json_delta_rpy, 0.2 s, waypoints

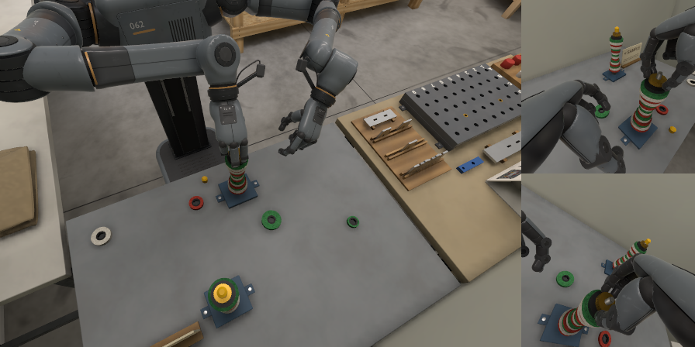R 536 38 1024, 1 0 -100, 96 -27 1, 29, tips 16 24 123, 26 69 125, 6 70 125, -13 41 58. L 533 174 992, -29 -49 -82, -91 40 9, 39, tips 17 -8 116, 27 -84 117, 6 -43 75, -13 -40 66. Camera 873 -102 1555, -42 27 -87, 45 89 6

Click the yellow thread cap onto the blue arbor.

{"right": {"position": {"x": -2.3, "y": -0.4, "z": 0.8}, "rotation": {"roll": -0.2, "pitch": 0.6, "yaw": 39.6}, "grip": 0.37, "thumb": {"thumb_x": 0.0, "thumb_y": -3.0, "thumb_z": 0.0}, "index": {"index_x": 0.0, "index_y": 3.0, "index_z": 0.0}, "middle": {"middle_x": 0.0, "middle_y": 3.0, "middle_z": 0.0}, "ring": {"ring_x": 0.0, "ring_y": 0.0, "ring_z": 0.2}}, "left": {"position": {"x": 0.6, "y": -0.8, "z": 0.4}, "thumb": {"thumb_x": 0.1, "thumb_y": 0.1, "thumb_z": 0.0}, "index": {"index_x": -0.2, "index_y": 0.0, "index_z": 0.0}, "middle": {"middle_x": 0.0, "middle_y": 0.0, "middle_z": 0.1}, "ring": {"ring_x": -0.2, "ring_y": 0.0, "ring_z": -0.9}}}
